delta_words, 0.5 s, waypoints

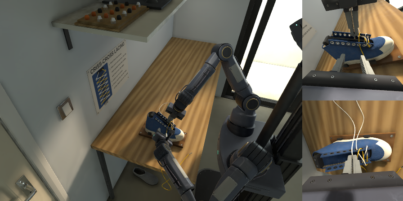R 118 900 862, -34 93 13, 87 36 -33, 3. L 71 922 779, 5 41 91, 77 56 -29, 42. Base. Camera 1047, 0 65 76, 100 0 0

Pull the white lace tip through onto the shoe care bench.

R left 10 down 13 away 3 open 1 L near 1 tipaway 0 close 17 B500500500
